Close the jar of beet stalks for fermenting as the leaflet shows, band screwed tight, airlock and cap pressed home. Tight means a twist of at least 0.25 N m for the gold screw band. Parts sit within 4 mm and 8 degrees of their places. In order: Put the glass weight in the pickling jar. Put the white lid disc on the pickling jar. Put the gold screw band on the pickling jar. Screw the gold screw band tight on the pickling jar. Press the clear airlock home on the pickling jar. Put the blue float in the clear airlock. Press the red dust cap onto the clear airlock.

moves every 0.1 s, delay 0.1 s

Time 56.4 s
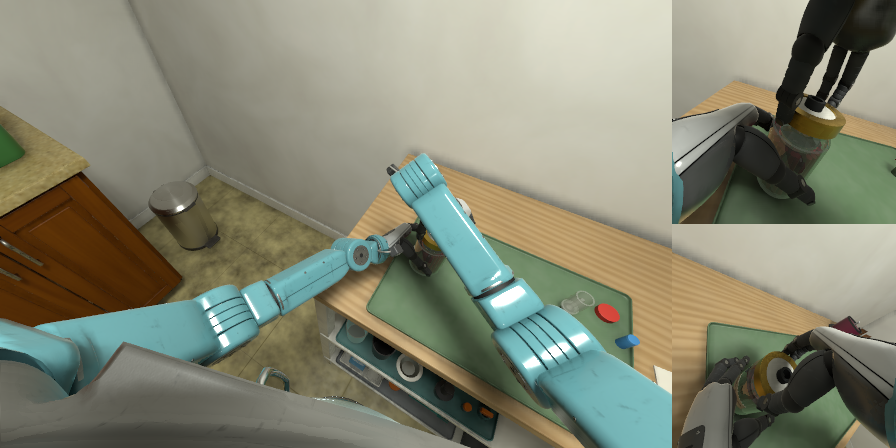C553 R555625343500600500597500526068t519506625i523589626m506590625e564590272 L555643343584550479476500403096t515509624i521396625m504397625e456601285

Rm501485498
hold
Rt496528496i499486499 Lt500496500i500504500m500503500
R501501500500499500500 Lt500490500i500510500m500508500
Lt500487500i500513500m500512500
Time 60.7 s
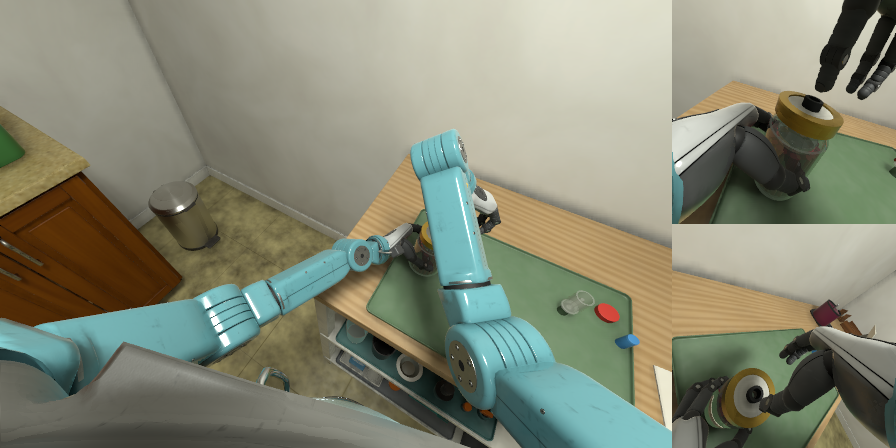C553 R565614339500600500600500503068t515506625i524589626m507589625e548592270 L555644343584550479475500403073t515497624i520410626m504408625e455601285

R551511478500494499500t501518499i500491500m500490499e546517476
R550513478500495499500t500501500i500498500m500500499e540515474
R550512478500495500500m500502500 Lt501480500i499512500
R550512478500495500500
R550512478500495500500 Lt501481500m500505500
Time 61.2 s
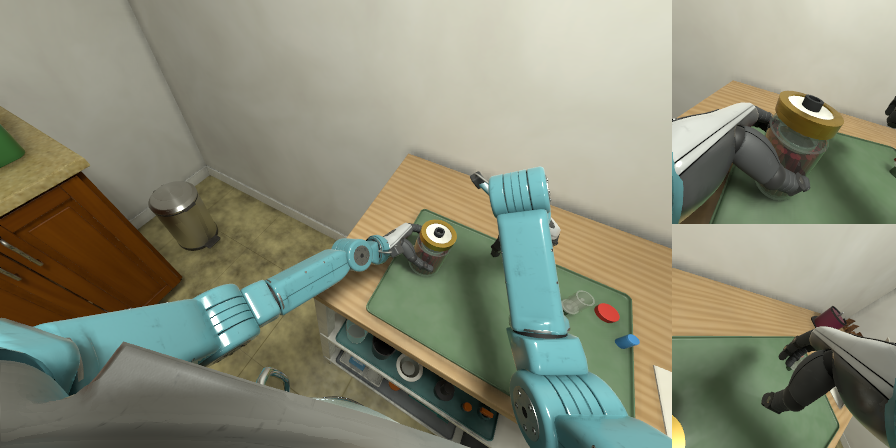C553 R592620328500600500599500513060t515510625i524586625m507585625e569601257 L555644343584550479475500403073t515497624i521410626m504408625e455601285

R550513478500495500500 Lt501479499m500506500
R550512479500495500500 Lt501477499i500514500
R550513479500495500500 Lm501507500
R548514479500494500500
R539516482500495499500 Li499514500
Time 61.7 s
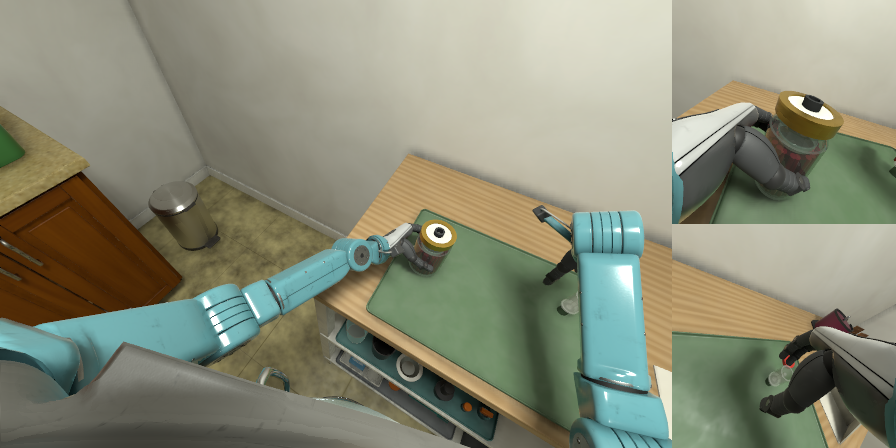C553 R618626316499600500597501523065t515507625i524587625m507586625e582603243 L555644343584550479475500403073t515497625i521409626m504408625e455601285

R528516487
R514510494
hold
R500501500500500500500
hold
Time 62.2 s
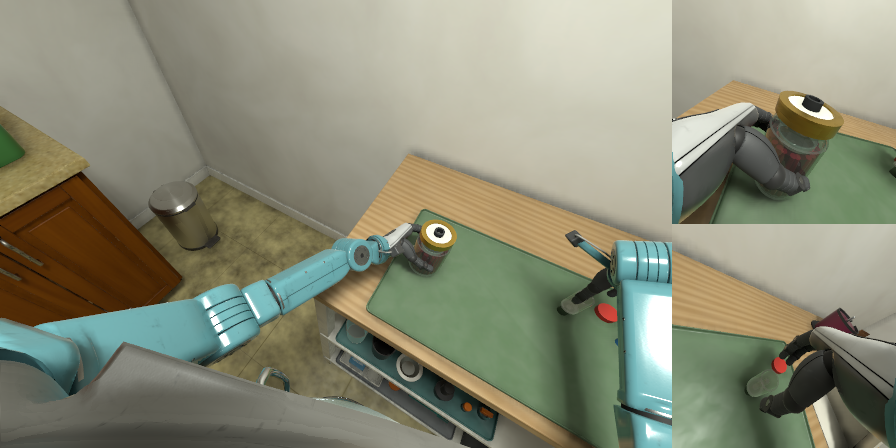C553 R631632311500600500596500527065t515507625i524587625m507586625e588603236 L555644343584550479475500403073t515497625i521410626m504408625e455601285

hold
hold
R499507500t500502500i500497500m500497500
R499514500t500508500i500491500m500492500
R500518501t500503500i500498500m500498500
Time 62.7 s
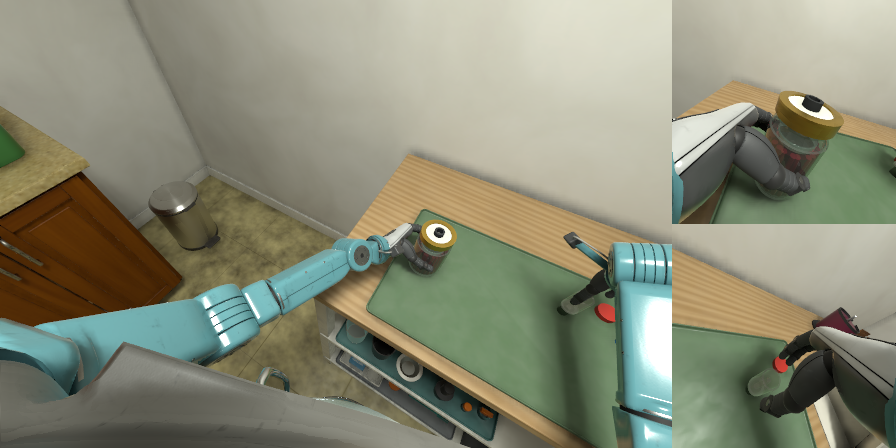C553 R630634311500600500596500527062t515508625i524585625m506585625e587603235 L555644343584550479475500403073t515497625i521410626m504408625e455601285

R500517501t501516499i500493500m500493499
R500514500t500502500i500496500m500496500
R500510500t500503500i500495500m500495500
R500506500t500510498i500494499m500494499
Rt500501500i500499500m500499500
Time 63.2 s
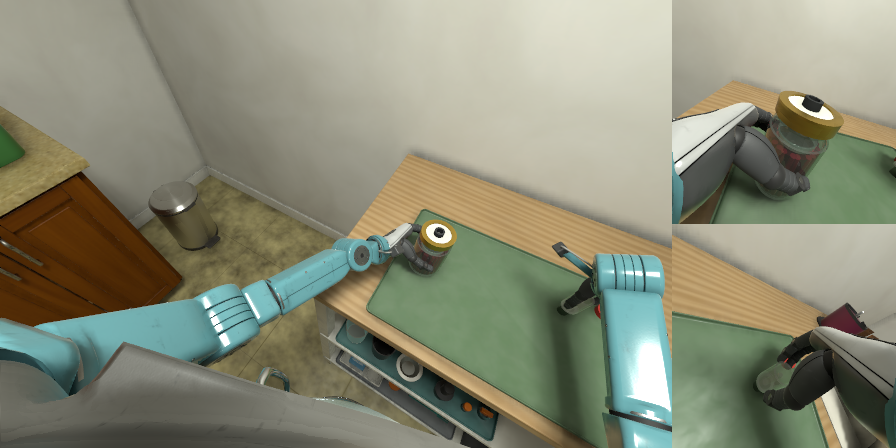C553 R630642311500600499596500527045t515517624i524577625m506577625e586604234 L555644343584550479475500403073t515497625i521410626m504408625e455601285

hold
hold
hold
Rt500504500i500495500m500495500
hold
Rt500505500
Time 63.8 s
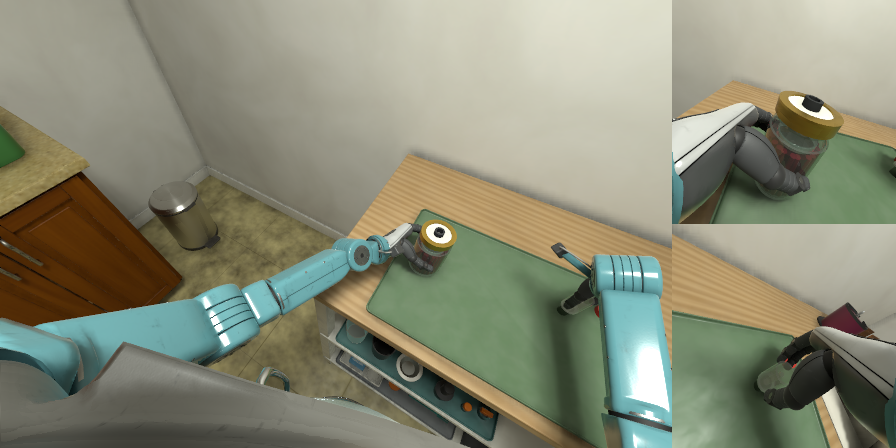C553 R630642311500600500596500527041t515519624i524575625m506575625e585604234 L555644343584550479475500403073t515497625i521410626m504408625e455601285

Rt500504500i500495500m500495500
Rt500504500
Rt500504500i500495500m500495500
Rt500501500i500499500m499500500
Rt501514496i499494498m500494498
Rt502529490i498487496m499488495
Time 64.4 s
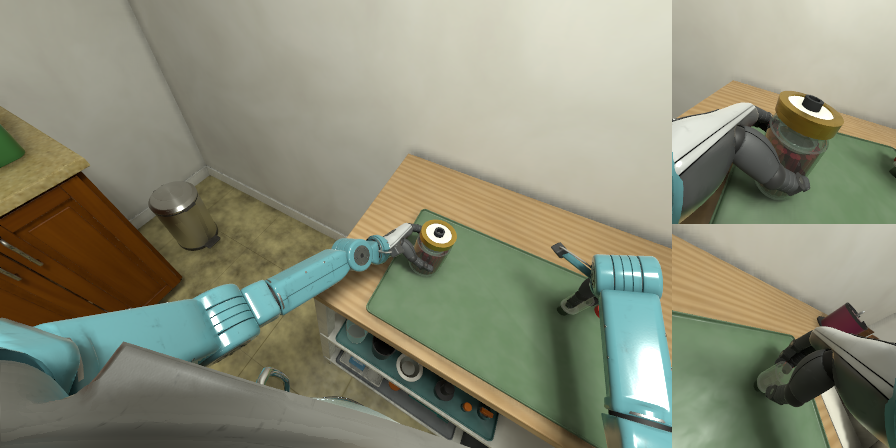C553 R630642311500600500596500527030t515523625i524569626m506568625e585604234 L555644343584550479475500403073t515497625i521410626m504408625e455601285

Rt504538484i498481494m499483492
Rt504535485
Rt504535485i498479493m500482492
Rm500482493
hold
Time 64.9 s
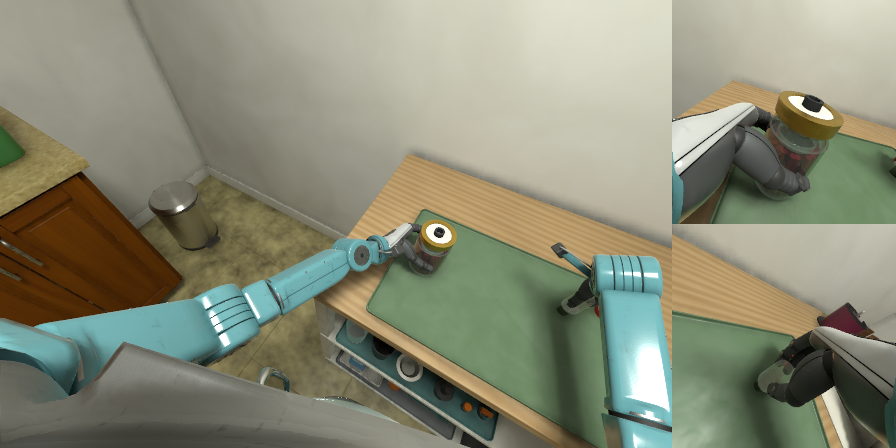C553 R630642311500600500596500527025t515527624i524569625m505567624e585604234 L555644343584550479475500403073t515497625i521410626m504408625e455601285

hold
R500489500
R499479500
R494473503500499500500
R487473506500497500500
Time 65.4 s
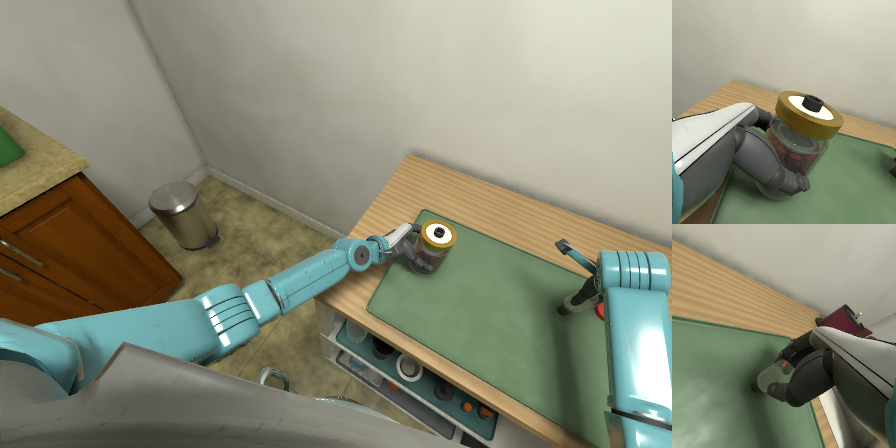C553 R630638311500600500596500527025t515527624i525568625m506567625e586604235 L555644343584550479475500403073t515497625i521409626m504408625e455601285

R474474511500493500500
R463475516500489500500
R456475519500488500500
R454476520499488501500
R454477520499488501500
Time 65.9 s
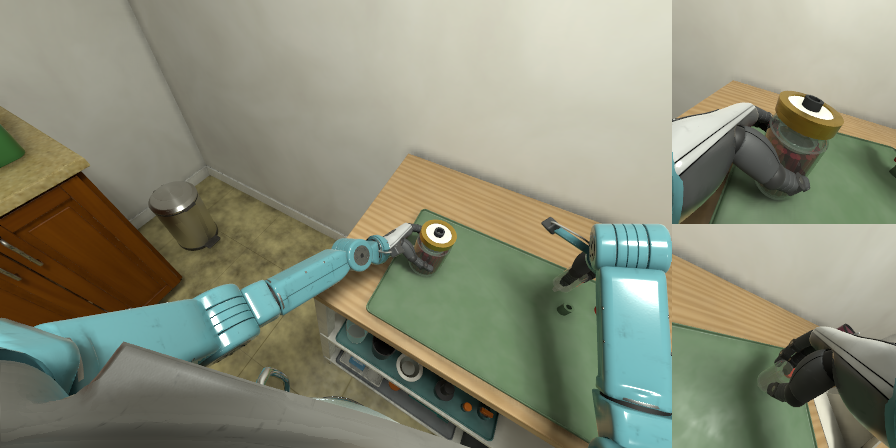C553 R615624317500600500592499540025t515527624i525568625m506567625e583604240 L555644343584550479475500403073t515497625i521410626m504408625e455601285

R454477520500489500500
R454477519500489500500e489495522
R454477519500489501500e489493523
R454477520500489501500
R454477520500489501500
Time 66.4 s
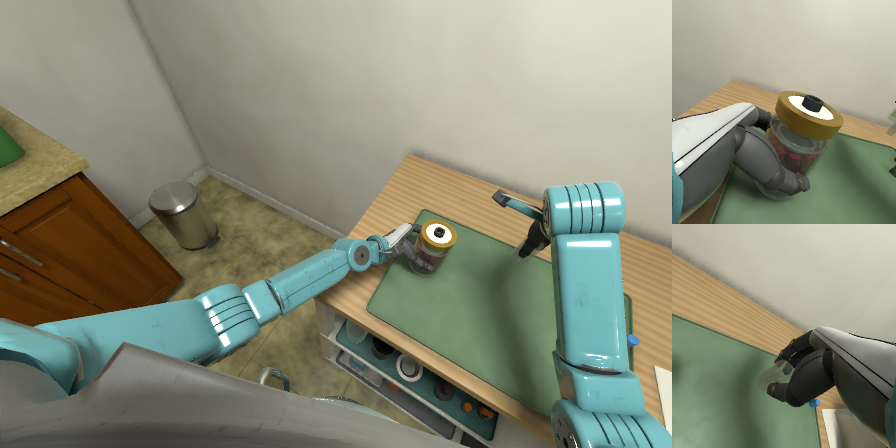C553 R591612327500600500581500558025t515527624i525568625m506567625e577602251 L555644343584550479475500403073t515497625i521410626m504408625e455601285

R454478520500489500500
R454479520500488500500
R454482520500487500500
R456488519500486501500
R466501514500488501500
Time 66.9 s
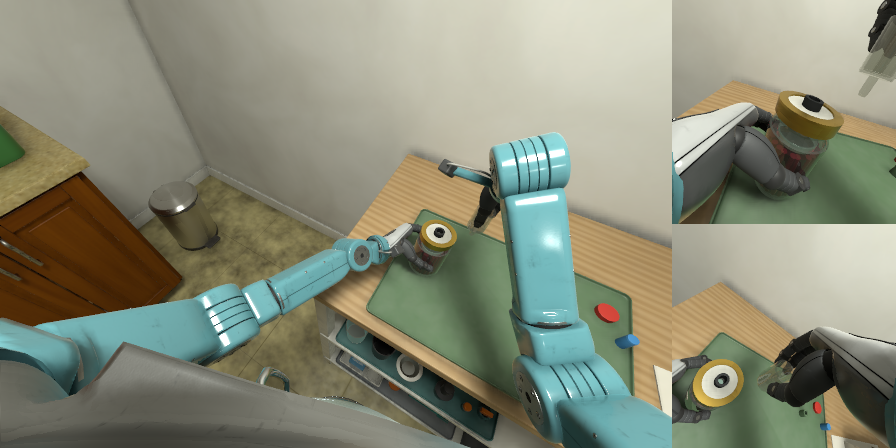C553 R564600339501600499565500576025t515527624i525568625m506567625e565595266 L555644343584550479475500403073t515497625i521410626m504408625e455601285

R478512509500491501500
R490512504
R497505501501498500500
hold
hold
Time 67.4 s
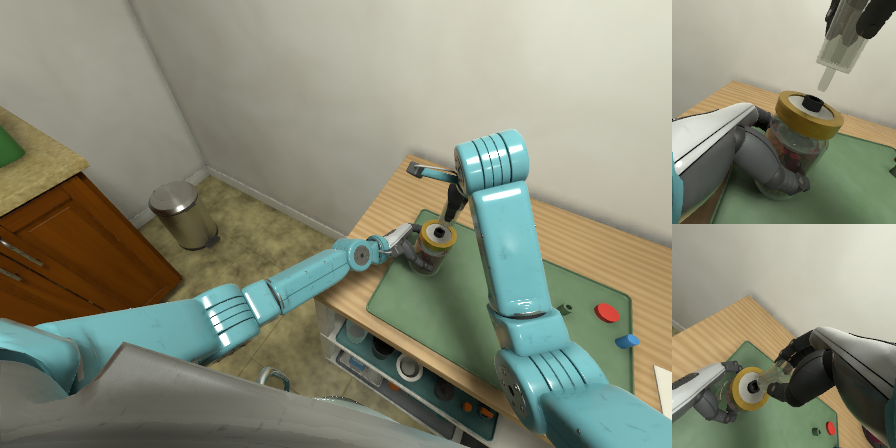C553 R556603342500600499556500583025t515527624i525568625m506567625e563596265 L555644343584550479475500403073t515497625i521410626m504408625e455601285

hold
hold
R499502500i496478492
R497505500
R497510500
R499513500
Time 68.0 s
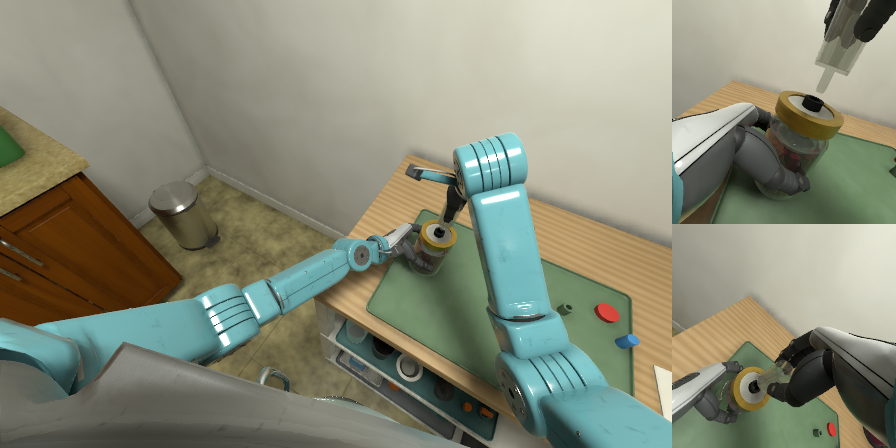C553 R556604342500600500556500583025t515527624i524568625m505567625e563596265 L555644343584550479475500403073t515497625i521410626m504408625e455601285

R500513500
R500512499
R500511500
R501509500
R500505500
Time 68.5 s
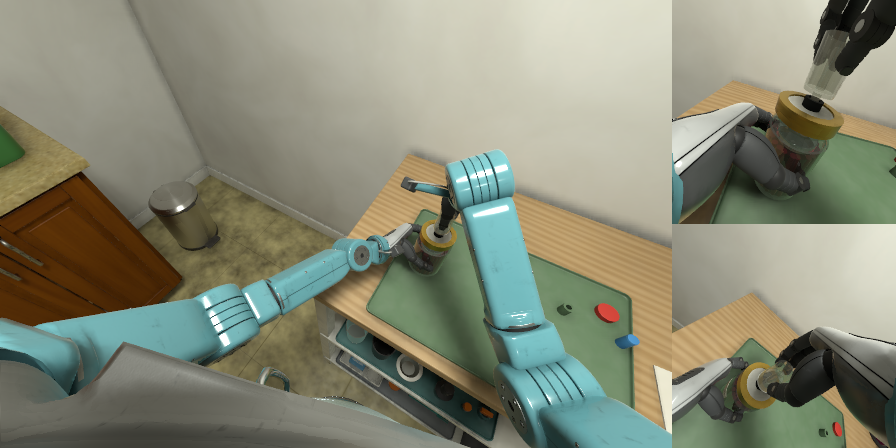C553 R555610342500600500556500583025t515527624i524568625m505567625e563598262 L555644343584550479475500403073t515497625i521409626m504408625e455601285

hold
R500501500
hold
hold
R500505500e504500499
R500508500
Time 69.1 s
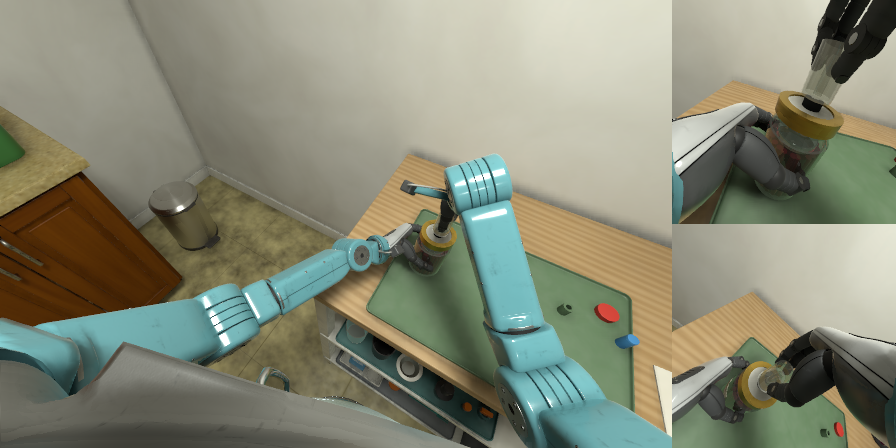C553 R556612342500600500556500583025t515527624i524568625m505566625e563599261 L555644343584550479475500403073t515497625i521409626m504408625e455601285

R500511500
R500513500e506502497
R500515499e509501497
R500516499t504537485i498482495m500484494e508501497 Lt501479499i500515500
Re504502497
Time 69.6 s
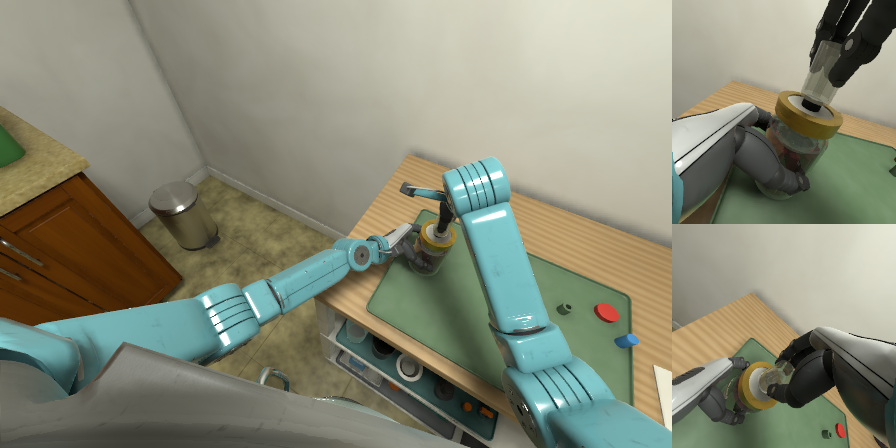C552 R556613343500600502556499583025t515525624i524567624m505565624e566598262 L555644343584550479475500403073t515496625i521409625m504408625e455601286

R500515499
hold
hold
R500509499
R500503499
R500500499
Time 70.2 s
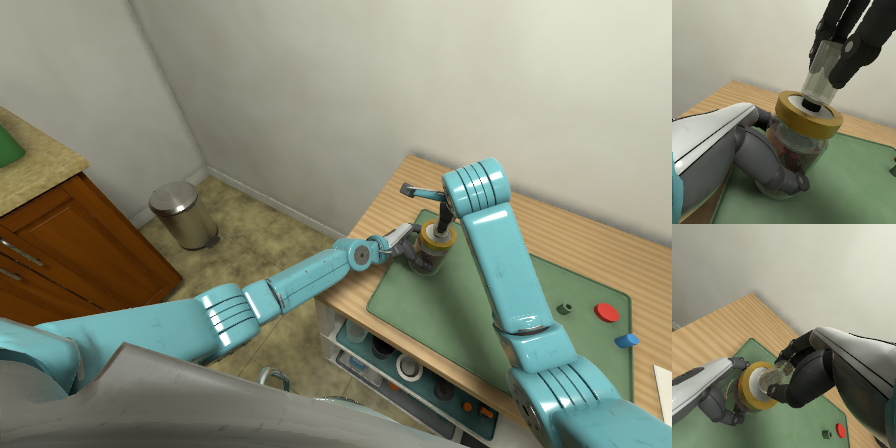C552 R556612343500600502556499583025t515526624i525567625m506565624e567598262 L555644343584550479475500403073t515496625i521409625m504408625e456601286

R500497500
Lt500480499i499513500m500506500
R499498500
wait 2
Rt503528490i497486496m500487495 Lt501481500
Rt501510498i499495499m500496499 Lt501482500i500512501
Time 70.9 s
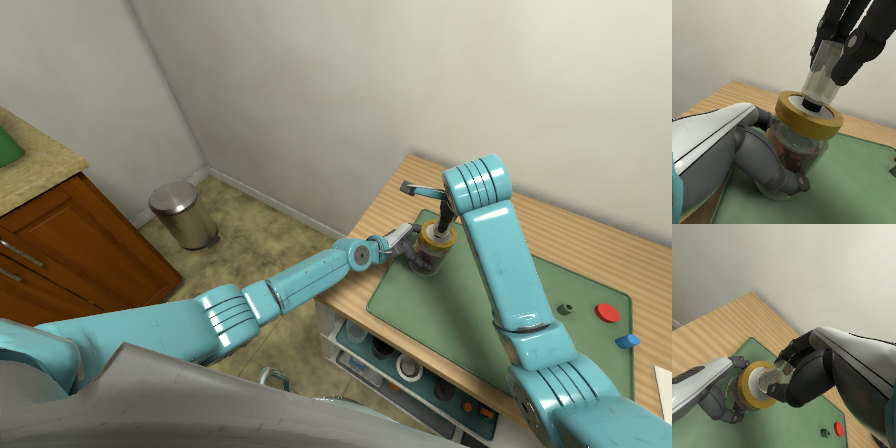C553 R555612342500600500556500583026t515526624i524567625m506566625e567598262 L555644343584550479475500403073t515497624i521410625m504408625e455601285

Rt500499500i500501500m500501500
Rt500499500i501501500 Lt501481499
Rt500499500i500502500m500502500 Lt501477499i499514500m500506500
Rt500499500i500502500m500502500 Lt501475499i499516500m500507500
R500500500t500494500i500505500m500505500
Rt500495500i500505500m500506500 Lt501476499
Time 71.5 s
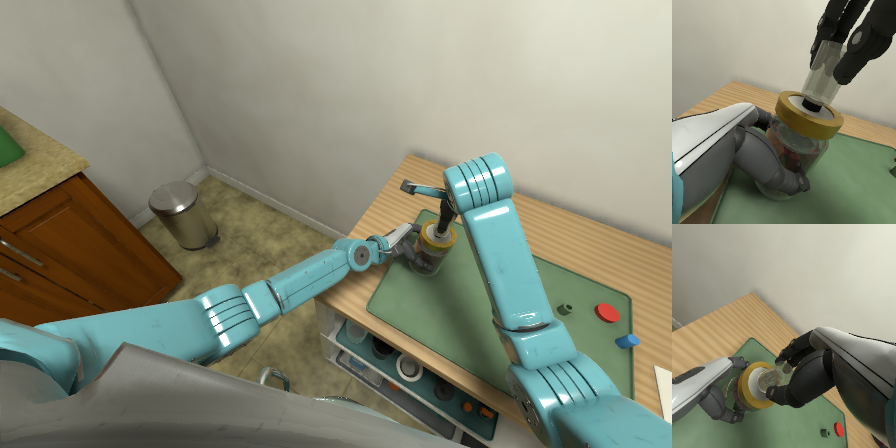C553 R555611342500600500556500583032t515523624i525571626m506569625e567598262 L555644343584550479475500403073t515497624i521410626m504408625e455601285

Rt500497500i499503500m500504500 Li499515500
Ri499500500
Rt501501500
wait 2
R500490500t500495500i500506500m501505500
R502480499t500494500m501506500
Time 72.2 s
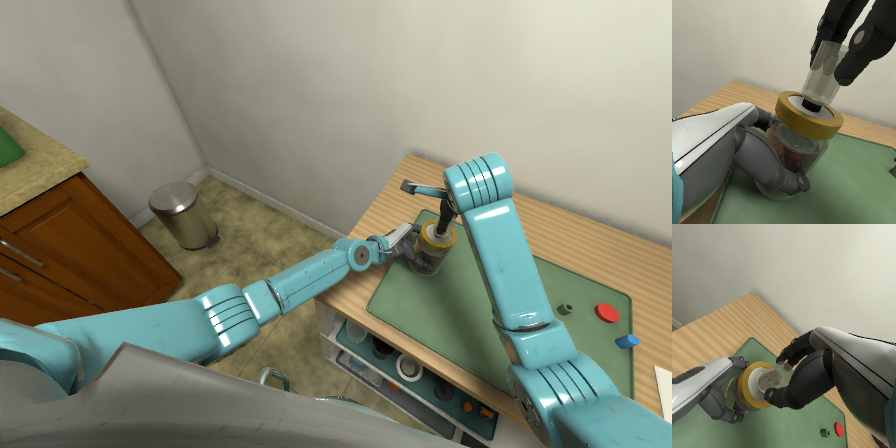C553 R555611342500600500556500583039t515520624i524574626m506574625e567598262 L555644343584550479475500403073t515496624i521410626m504408625e455601285

R509480496500501500500
R519488490t500497500i500502500
R533499483499503500500e525503487
R543509479500505500500e531507478
R548515477500506500500e529509471
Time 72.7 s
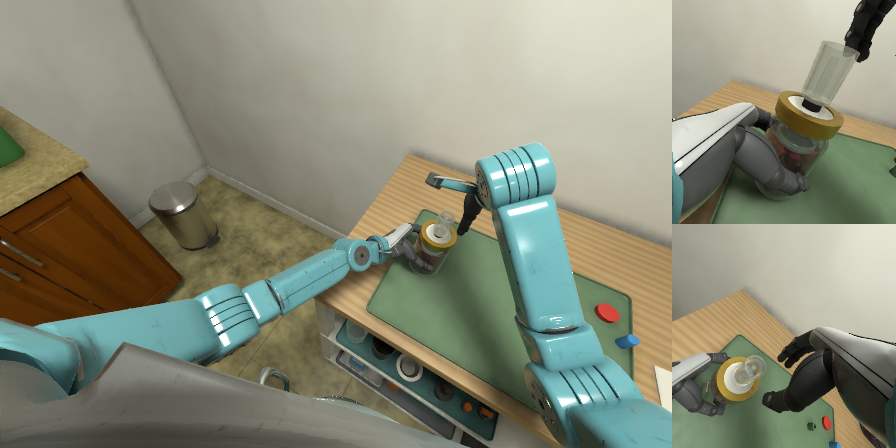C553 R566605337500600500559500581051t515514624i524580626m507580625e572597262 L555644343584550479475500403073t515496624i521410626m504408625e455601285

R547517476500506500500e525509468
R546516476500505500500
R547517476500505500500
R547517476499505500500
R547517476499505500500
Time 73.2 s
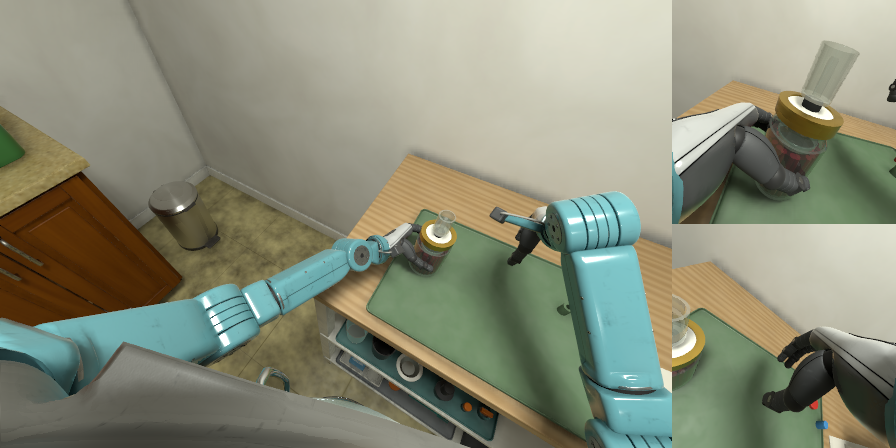C553 R590614325499600500566500575051t515513624i524580626m507580625e585601245 L555644343584550479475500403073t515496624i521410626m504408625e455601285

R547517476500504499500
R547517476500504499500
R547517476500505500500
R547516477500505500500
R546516477500505500500e515493473
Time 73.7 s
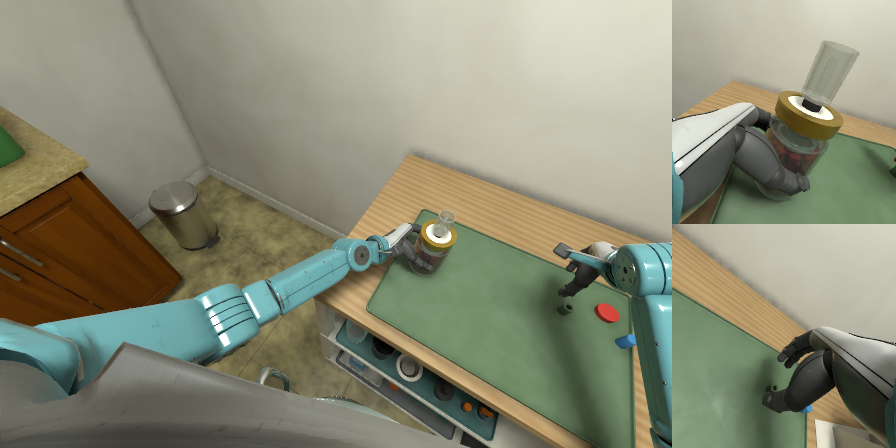C553 R615623312499600500572501569051t515513624i524580626m507580625e594601228 L555644343584550479475500403073t515496624i521410626m504408625e455601285

R546517476500505500500
R547517476500505499500
R547517476500505499500
R546518477500505500500
R544519478500505500500
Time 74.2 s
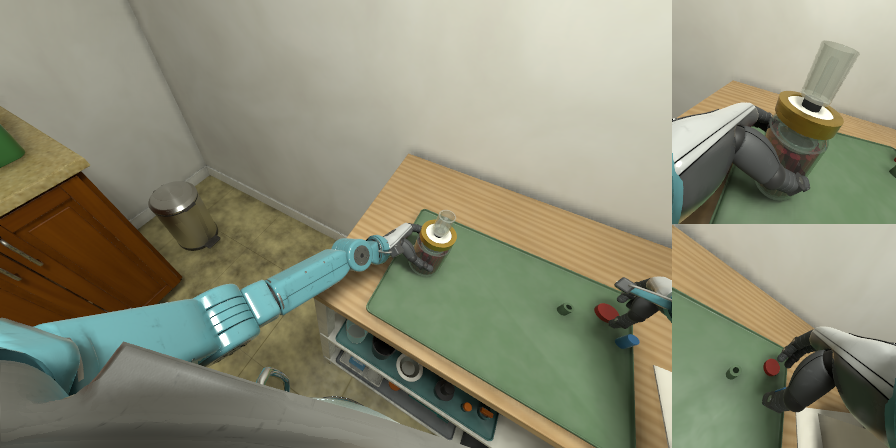C553 R640632300499600500578501562051t515513624i524580626m507580625e601597216 L555644343584550479475500403073t515496624i521410626m504408625e455601285

R535519482500504499500
R525517486500503499500
R513511493
R505504498
hold
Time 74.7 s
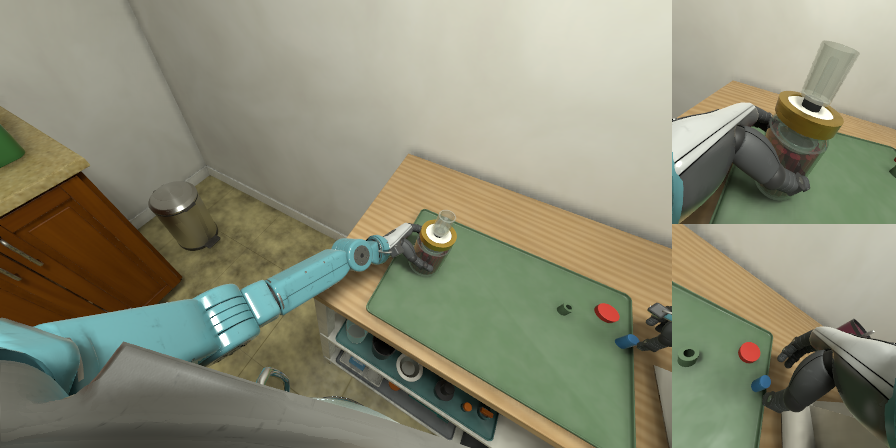C553 R654640292500600500581501558051t515513624i524580626m507580625e603595212 L555644343584550479475500403073t515496624i521410626m504408625e455601285

hold
R499507501t500506500i500495500m500494500
R499514501m500490500
R499517501i500495500m500495500
R500517501t500504500i500494500m500495500
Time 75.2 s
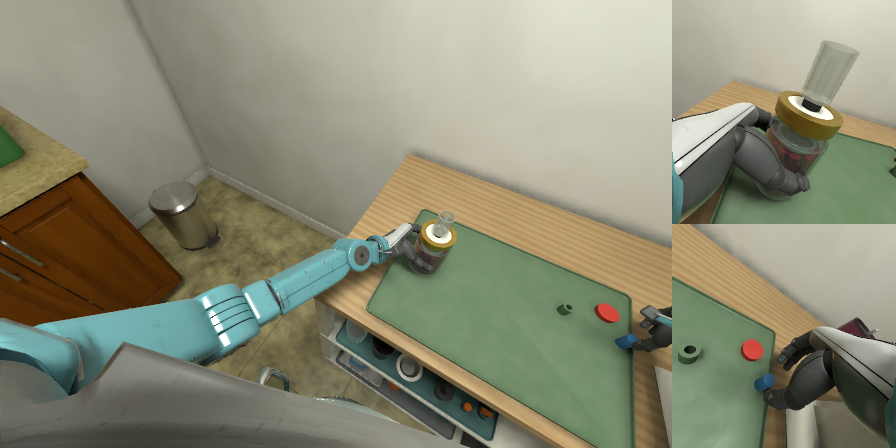C553 R654643293500600499581500558041t515518625i524576626m507573625e602596213 L555644343584550479475500403073t515496624i521410626m504408625e455601285

R500514500t500504500i500494500
R500510500t500504500i500496500
R500506500i500498499m500498499
Rt500509498i499495499m499495499
Rt500501500i500501500m499500500
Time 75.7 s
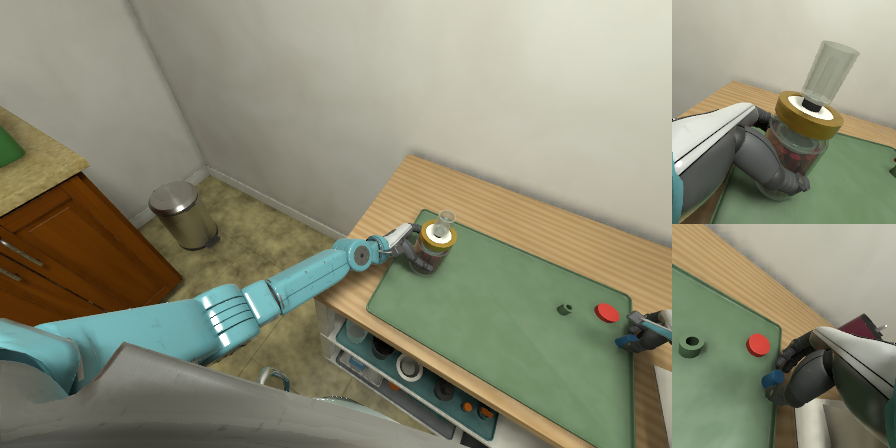C553 R654649293500600499581500558031t515523624i524569625m507569625e600597214 L555644343584550479475500403073t515496624i521410626m504408625e455601285

Ri500501500
Rm500503501
Rt500504500i500496500m501496500
Ri500496500
Rt500505500m500495500
Rt500504500i500496500m500495500
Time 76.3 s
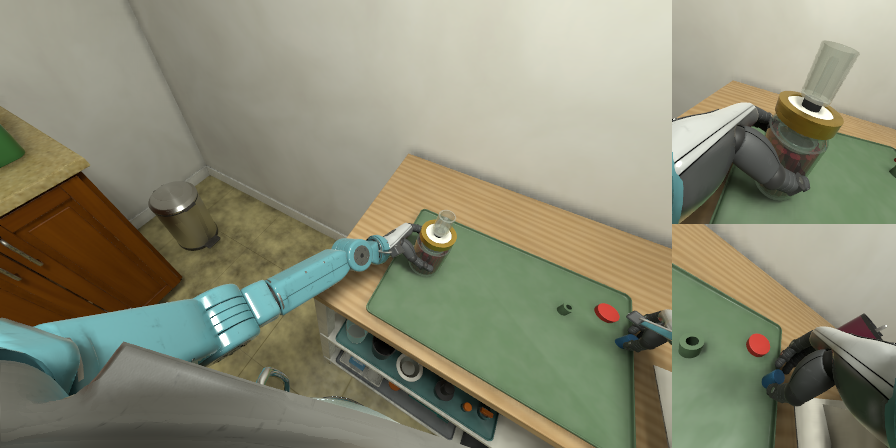C553 R653649293500600500581500558024t515527624i524566625m507566625e600597214 L555644343584550479475500403073t515496624i521410626m504408625e455601285

Rt500504500m500495500
Rt500504500i500496500m500495500
Rt500499500i500496500m499500500
Rt500502499i500501500m500499499 Lt500477499m501507500
Rt500507498i500499499m500497498
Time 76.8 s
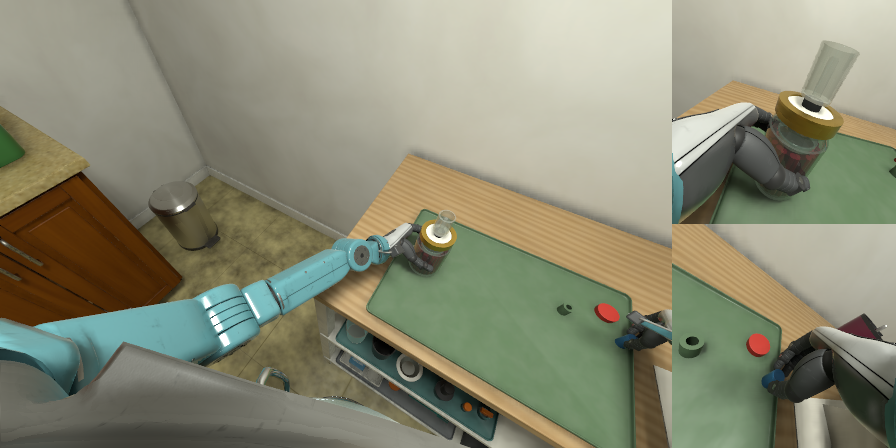C553 R653649293500600500581500558017t515530625i524562625m506561626e600597214 L555644343584550479475500403073t515496624i521410626m504408625e455601285

Rt501511497i499498499m500495498
Rt500508498m500496499
hold
hold
R495489502
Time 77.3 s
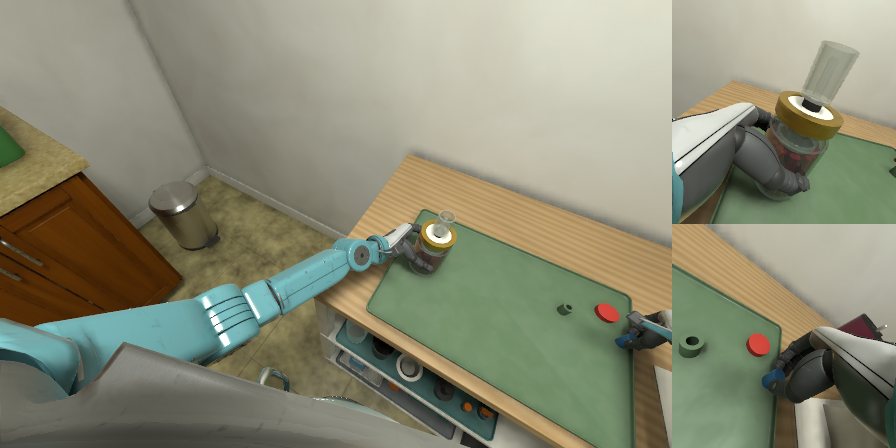C553 R653649293500600499581500558015t516532624i523563625m507562625e600597214 L555644343584550479475500403073t515497624i521410626m504408625e455601285

R488479506500499500500t500507498i500496499
R476473512500497500500
R465473518500496500500t500508498m499495498
R458473521500495500500
R457474522500495500500t501509498i499496499
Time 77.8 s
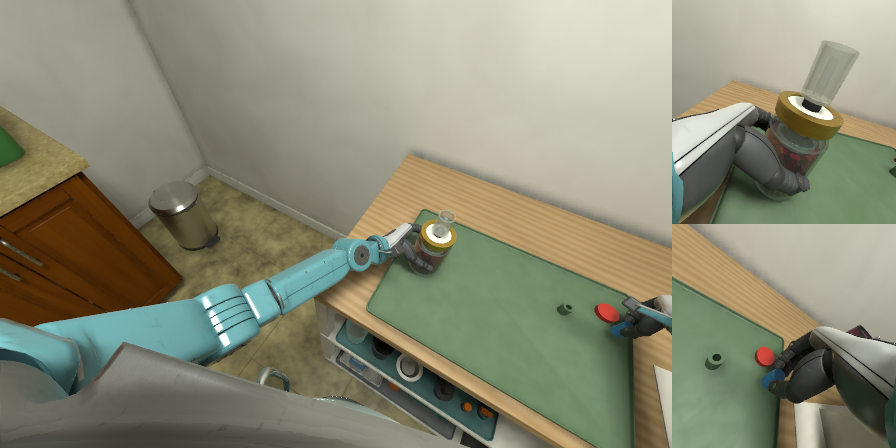C553 R644639298500600500579500561015t516532624i524562625m506561625e599598214 L555644343584550479475500403073t515496624i521410626m504408625e455601285

R457474522500496501500m500495498
R456475523500496501500
R456475523500496500500
R456475522500496500500e495502526
R456475522500496501500e494500529
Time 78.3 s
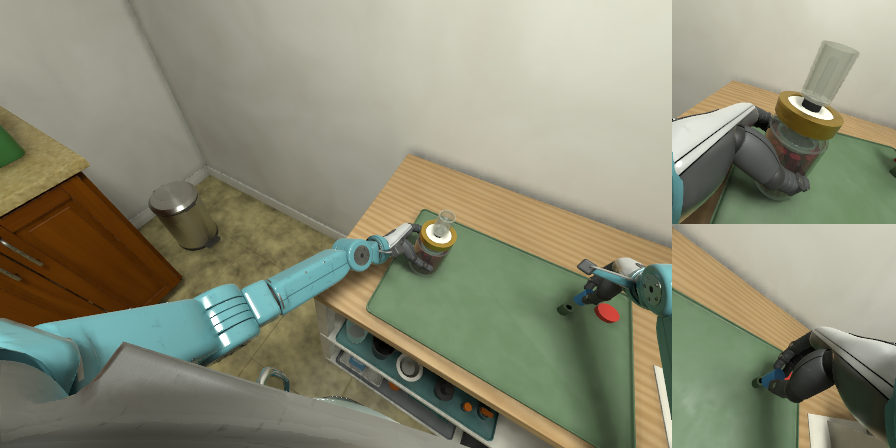C553 R619624310501600500574499568015t516532624i524562625m506561625e595601226 L555644343584550479475500403073t515497624i521410626m504408625e455601285

R456475522500496501500
R456475523500495500500
R456475523500495500500
R457475522500496500500
R456475522500496501500
